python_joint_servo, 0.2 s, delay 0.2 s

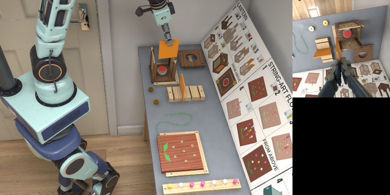R joints 26 15 19 112 -20 39 39, 519 -116 253, 25 -17 -95, 56 83 0, 3. Torso joints 405. Base. Camera -308 -749 1061, 49 44 -75, 69 -72 3
arm.servo_j([0.458, 0.263, 0.335, 1.957, -0.345, 0.682, 0.688])
arm.gripper.move(0.003)
torso.move(0.405)
base.move(0.000, 0.000, 0.000)

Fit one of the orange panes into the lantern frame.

arm.servo_j([0.376, 0.308, 0.286, 1.994, -0.422, 0.633, 0.899])
arm.gripper.move(0.000)
